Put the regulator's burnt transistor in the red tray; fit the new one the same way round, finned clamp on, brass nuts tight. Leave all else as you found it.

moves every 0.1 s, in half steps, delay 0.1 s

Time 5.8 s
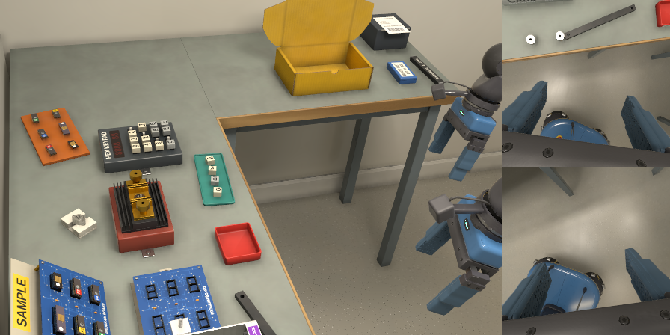C538 R615684496476596487487510599094e705632479 L577660396467594509504491600094e670632375

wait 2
B502498501
B505497503
B508495505
B510493506
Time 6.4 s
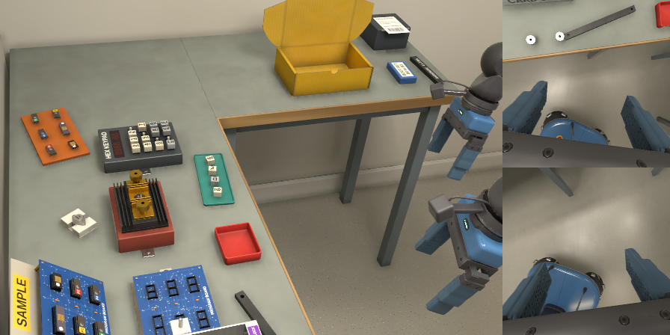C538 R614684497475596487487510599094e704632480 L576659396467594509504491600094e669632376

B512492507
B514491509
B516489510
B517487511
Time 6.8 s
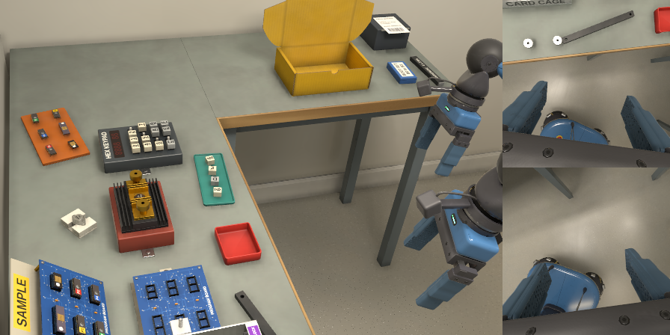C538 R608684500476596487484510598094e699632484 L573660398466594508501491600094e667632380

B519486512
B522485514
B525484515
B526483516
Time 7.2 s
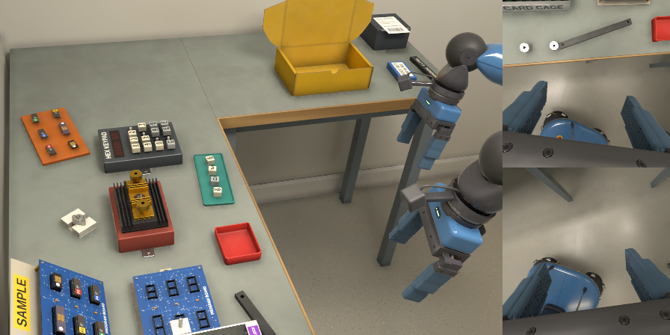C538 R598684504476596486480510598094e691632492 L568659401466594507497491600094e662632386

B527481517
B529480518
B531479519
B532478520
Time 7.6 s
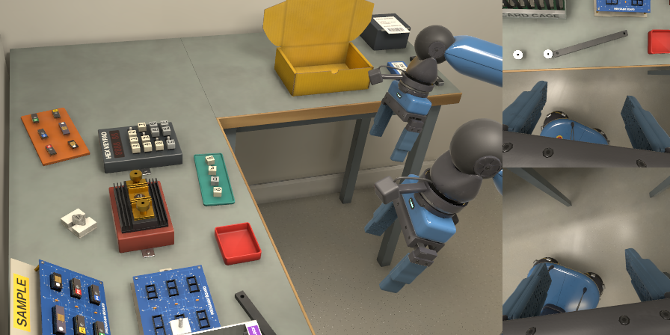C538 R585684509477596485475510596094e678632502 L559660405466594505492491599094e655632395

B533478521
B535477522
B536476522
B537475523
